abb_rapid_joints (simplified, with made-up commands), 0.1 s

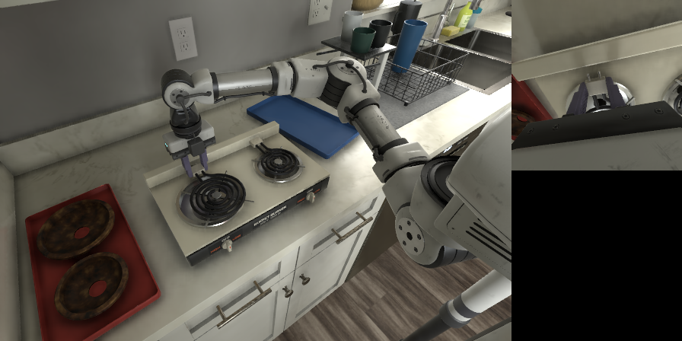R joints 23 105 -87 94 -74 93 -108, 717 228 95, 0 -1 -100, 0 -100 1, 33. Torso joints 680. Base. Camera 201 393 585, 59 -41 -69, -57 -82 -1
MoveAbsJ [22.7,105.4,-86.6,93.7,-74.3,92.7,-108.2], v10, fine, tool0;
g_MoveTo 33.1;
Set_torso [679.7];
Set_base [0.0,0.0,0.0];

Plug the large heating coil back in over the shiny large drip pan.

MoveAbsJ [21.4,104.7,-87.4,93.2,-74.9,91.9,-107.6], v100, fine, tool0;
g_MoveTo 0.0;
Set_base [0.1,0.0,0.0];
